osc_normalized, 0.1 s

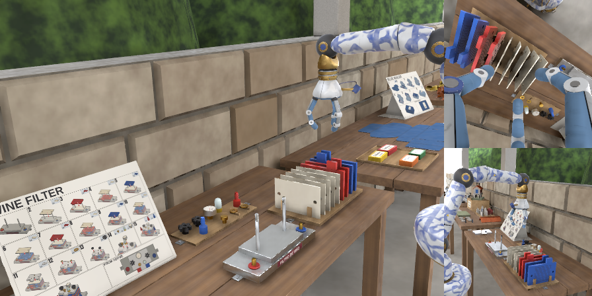R 522 54 302, 0 0 -100, 0 100 0, 65, tips 0 -47 147, 32 18 147, -32 19 147. Base. Camera -88 1308 630, 62 -73 -28, -77 -64 -5

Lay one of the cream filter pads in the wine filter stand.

[0.051, 0.092, -0.056, -0.013, -0.005, 0.013, 0.40, 0.000, 0.022, -0.006, -0.027, -0.011, -0.006, 0.020, -0.017, -0.006, 0.000, 0.000, 0.000]
